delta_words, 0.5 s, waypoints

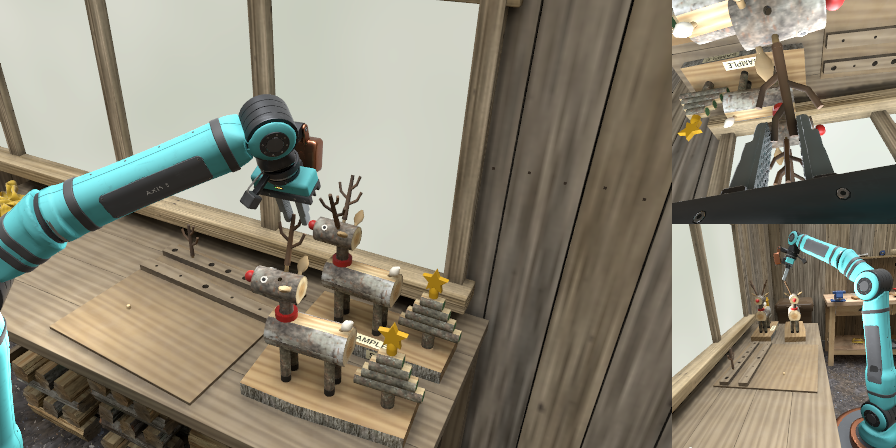R -68 534 941, 16 92 35, -92 2 40, 25. Base. Camera 930, 1 50 86, 100 -1 0

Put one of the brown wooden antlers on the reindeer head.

R left 1 down 7 near 2 tipaway 0 close 24 B500500500
